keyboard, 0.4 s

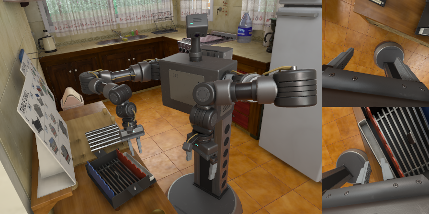R -171 671 864, 13 95 -29, -92 1 -39, 28. L 97 580 639, -7 100 -1, -56 -3 83, 110. Base. Camera 785, -4 45 89, 100 8 0

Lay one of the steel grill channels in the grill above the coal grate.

R> a31 r6 w36 e15
